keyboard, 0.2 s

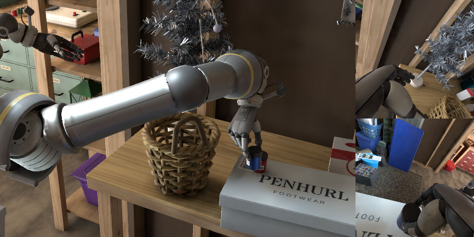R 197 700 1131, 30 95 -4, -63 17 -76, 19, tips 14 17 104, 13 60 106, 5 37 53, -8 35 47, -18 35 43. L -302 573 1461, 81 38 -45, -36 -29 -89, 81, tips 13 10 103, 18 -89 104, 3 -89 105, -11 -90 102, -24 -88 86. Camera 915, 1 47 88, 100 -1 0

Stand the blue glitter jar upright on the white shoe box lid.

R> d4 f38 s3 e2 x15
